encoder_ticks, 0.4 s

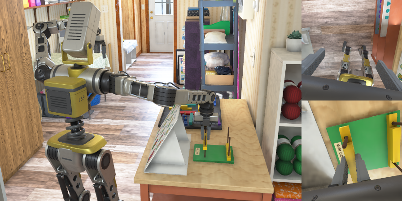R joints 84 116 -99 99 -89 75 -33, 199 -600 88, 0 0 -100, 27 -96 0, 17. L joints 142 33 -110 95 -47 97 -122, 381 134 403, 0 0 -100, 0 -100 0, 110. Torso joints 468. Base. Camera -1210 -990 797, 85 41 -34, 43 -90 -3
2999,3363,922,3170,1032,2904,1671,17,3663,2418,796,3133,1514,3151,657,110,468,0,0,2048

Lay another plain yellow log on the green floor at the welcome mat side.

2992,3328,824,3139,1029,2798,1672,0,3663,2419,795,3135,1513,3150,658,110,469,0,0,2048
